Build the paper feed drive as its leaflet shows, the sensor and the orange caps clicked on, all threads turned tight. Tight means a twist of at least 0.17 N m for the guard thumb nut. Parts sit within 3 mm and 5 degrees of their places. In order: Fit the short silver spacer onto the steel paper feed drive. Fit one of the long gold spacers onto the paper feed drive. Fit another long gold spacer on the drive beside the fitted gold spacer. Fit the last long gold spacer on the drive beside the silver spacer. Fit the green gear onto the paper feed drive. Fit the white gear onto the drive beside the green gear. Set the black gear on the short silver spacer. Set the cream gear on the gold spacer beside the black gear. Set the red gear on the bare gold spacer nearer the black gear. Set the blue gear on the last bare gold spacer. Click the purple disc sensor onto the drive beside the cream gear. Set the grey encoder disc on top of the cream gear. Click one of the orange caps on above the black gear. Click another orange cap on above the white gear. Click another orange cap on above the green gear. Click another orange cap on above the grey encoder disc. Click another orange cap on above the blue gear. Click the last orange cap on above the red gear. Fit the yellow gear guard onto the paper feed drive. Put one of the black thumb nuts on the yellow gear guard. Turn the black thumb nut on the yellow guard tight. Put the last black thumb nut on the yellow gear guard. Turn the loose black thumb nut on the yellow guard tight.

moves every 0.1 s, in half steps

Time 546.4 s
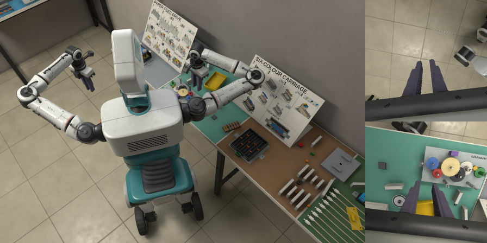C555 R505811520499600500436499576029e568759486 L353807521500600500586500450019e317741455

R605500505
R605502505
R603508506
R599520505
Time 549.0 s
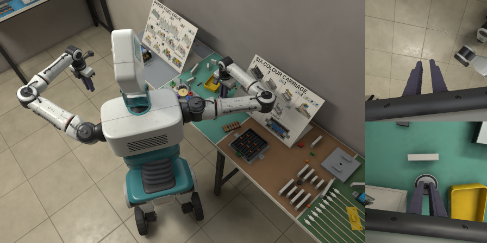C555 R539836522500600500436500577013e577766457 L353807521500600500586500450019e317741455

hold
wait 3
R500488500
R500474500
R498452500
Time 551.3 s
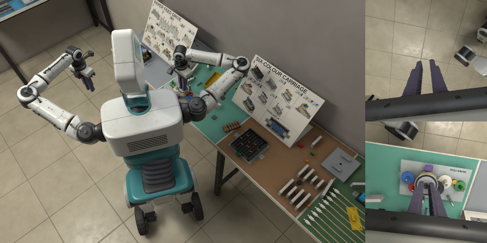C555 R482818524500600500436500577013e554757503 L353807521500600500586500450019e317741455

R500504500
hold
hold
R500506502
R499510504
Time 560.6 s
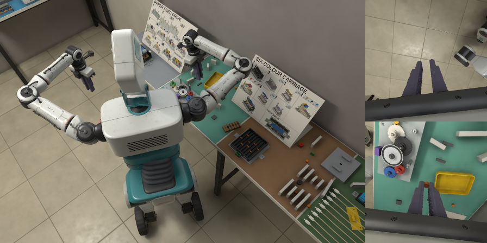C555 R504810536516598488564499577012e556757501 L353807521500600500586500450019e317742455

R393506485e442466548
R403518487e444480544
R418530488
R450534494
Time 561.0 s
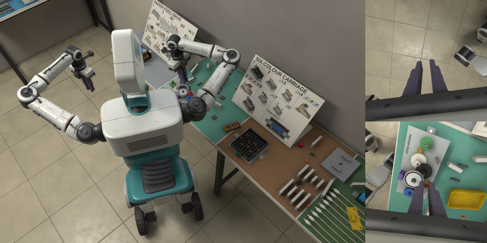C555 R484815533516598487564499577012e543752512 L353807521500600500586500450019e317742455

R477528498
R494516499
hold
hold
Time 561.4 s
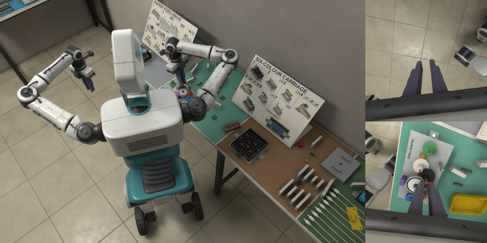C555 R482818533515598487564500577012e542754513 L353807521500600500586500450019e317742455

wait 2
R498504500
R498510500
R498512500
R500512500
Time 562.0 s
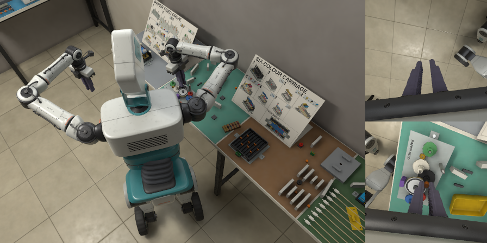C555 R482819533515598487564500577012e541754513 L353807521500600500586500450019e317742455

R500512500
R500510500
R500506500
hold
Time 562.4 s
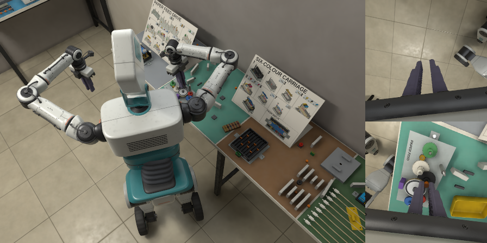C555 R482821533515598487564500577012e541755513 L353807521500600500586500450019e317742455

hold
R500506500
R500512500
R500518500
R500522500
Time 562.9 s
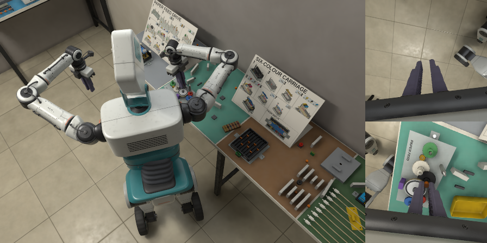C555 R482822533515598488564499577012e541756513 L353807520500600500586500450019e317742455

hold
hold
R500512500
R500506500
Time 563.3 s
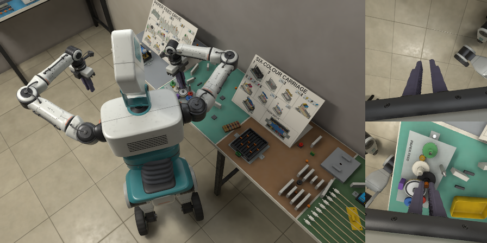C555 R482822533515598488564500577012e541756513 L353807521500600500586500450019e317742455

R500498500
R500492500
R500490500
hold
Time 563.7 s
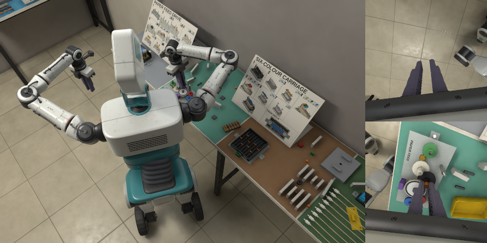C555 R482822533515598487564500577012e541756513 L353807521500600500586500450019e317742455

hold
R500490500500500500510
R500490500500500500507
hold
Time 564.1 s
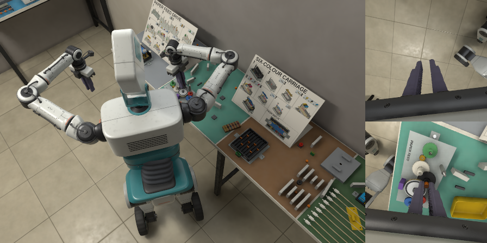C555 R482822533515598487564500577012e542756513 L353807521500600500586500450019e317742455

hold
hold
hold
R502498500
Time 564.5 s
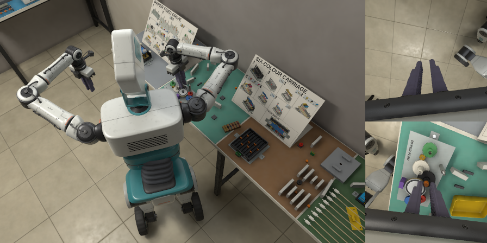C555 R482820533515598487564500577019e542755513 L353807521500600500586500450019e317742455

R504486499
R516470501500500500508
R539458502
R564460503500502498500
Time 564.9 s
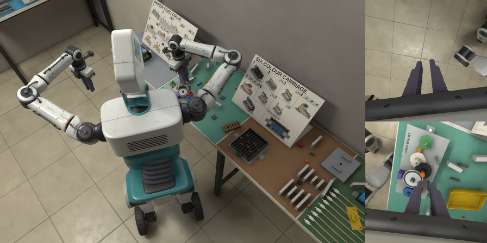C555 R488813533515598488564500577022e545754511 L353807521500600500586500450019e317742455

R587472505500506498500
R599486507500508500500e562506445
R604496508500508500500e556506444
R603500506500506498500
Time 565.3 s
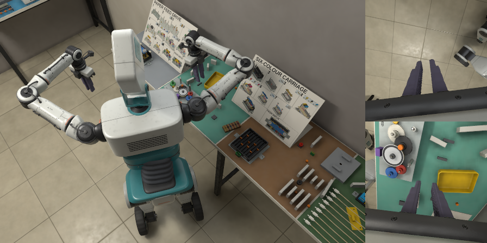C555 R507810535514598487568500573027e557754499 L353807521500600500586500450019e317742455

R601500506500506498500
R602500508500508498500
R604500508500508498500
R603500506500508500500
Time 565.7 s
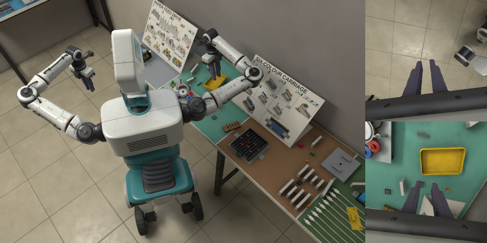C555 R533810537513598486573500569027e566758488 L353807521500600500586500450019e317742455

R603502506500506498500
R599510507500506498500
R597520507500508498500
R583538508
